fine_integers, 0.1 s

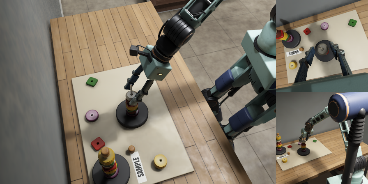R 628 175 165, 49 8 -87, 18 -98 0, 59. Base. Camera 660 650 844, -6 -57 -82, -99 11 0
62762,17461,16501,-29837,-2650,-7949,5868,0,0,0

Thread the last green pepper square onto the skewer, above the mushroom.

62349,17355,16748,-29825,-2661,-7961,5872,-18,-24,0
